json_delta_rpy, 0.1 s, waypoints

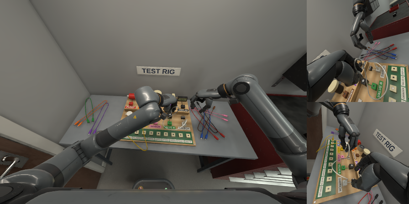R 467 -238 204, -16 13 -98, 63 77 0, 27, tips 17 25 123, 26 69 125, 6 69 125, -13 40 66. L 460 -95 193, 6 -19 -98, -65 74 -18, 3, tips 16 -36 123, 24 -56 125, 6 -54 124, -14 -43 56. Base. Head 0 49. Camera 128 -1 641, 66 0 -75, 0 -100 0

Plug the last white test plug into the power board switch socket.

{"right": {"position": {"x": 1.7, "y": 0.3, "z": -0.4}, "rotation": {"roll": 0.3, "pitch": -0.2, "yaw": -0.1}, "grip": 0.29, "thumb": {"thumb_x": 0.1, "thumb_y": 0.2, "thumb_z": 0.0}, "index": {"index_x": 0.2, "index_y": 0.4, "index_z": 0.0}, "middle": {"middle_x": 0.0, "middle_y": -0.5, "middle_z": 0.4}, "ring": {"ring_x": -0.2, "ring_y": 0.0, "ring_z": 0.1}}, "left": {"position": {"x": -34.4, "y": 41.7, "z": -29.4}, "rotation": {"roll": -1.7, "pitch": 7.8, "yaw": -7.9}, "grip": 0.00, "thumb": {"thumb_x": 3.0, "thumb_y": -21.5, "thumb_z": -7.5}, "index": {"index_x": -1.0, "index_y": 13.5, "index_z": -5.0}, "middle": {"middle_x": 0.0, "middle_y": 9.5, "middle_z": -4.5}, "ring": {"ring_x": 0.3, "ring_y": 0.8, "ring_z": 0.3}}, "head": {"pan": -0.3, "tilt": -0.2}}
